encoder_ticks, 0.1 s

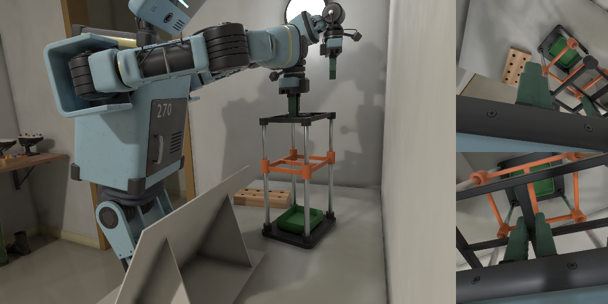R joints 108 -1 -88 67 -84 94 -87, 489 60 1100, -1 1 -100, 42 91 0, 11. L joints 118 16 -85 31 -89 109 -163, 621 260 1226, -1 -1 -100, 2 -100 1, 0. Torso joints 500. Base. Camera 517 -867 1176, -26 95 -19, 97 25 -6
3280,2033,1051,2808,1087,3121,1059,11,3393,2229,1080,2403,1037,3283,196,0,500,0,0,2048

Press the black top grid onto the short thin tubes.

3281,2030,1052,2800,1090,3125,1055,0,3389,2229,1080,2403,1037,3281,195,0,501,0,0,2048
